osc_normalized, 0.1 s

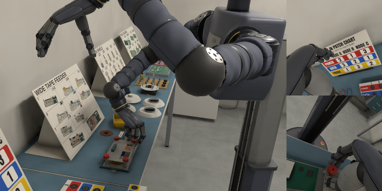R 342 -151 50, 0 0 -100, -85 52 0, 25, tips 15 27 124, 24 67 126, 7 67 125, -10 40 65, -21 39 59. L 561 253 502, 0 0 -100, -100 0 0, 96, tips 15 12 123, 21 -106 124, 4 -106 125, -13 -107 122, -28 -104 102. Base. Camera 475 1068 699, -12 -93 -35, -99 10 7

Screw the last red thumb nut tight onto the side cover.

[0.000, 0.005, -0.003, 0.001, -0.001, 0.322, 0.46, 0.000, 0.000, 0.000, 0.000, 0.000, 0.000, 0.000, 0.000, 0.000, 0.000, 0.000, 0.000, 0.000, 0.000, 0.000, 0.000, 0.000, 0.000, 0.000, 0.000, 0.000, -1.00, 0.000, 0.000, 0.000, 0.000, 0.000, 0.000, 0.000, 0.000, 0.000, 0.000, 0.000, 0.000, 0.000, 0.000, 0.000, 0.000, 0.000, 0.000]
